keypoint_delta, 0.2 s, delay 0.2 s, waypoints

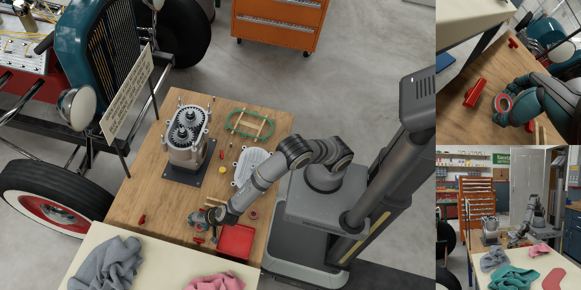R -61 1296 511, 0 100 0, -90 0 45, 38, tips 13 13 105, 20 63 106, 5 64 106. Base. Camera 2028, 1 83 56, 100 -1 0

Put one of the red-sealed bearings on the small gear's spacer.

R501493500484500507514500492t501522495i499490498m500491497 B500500500
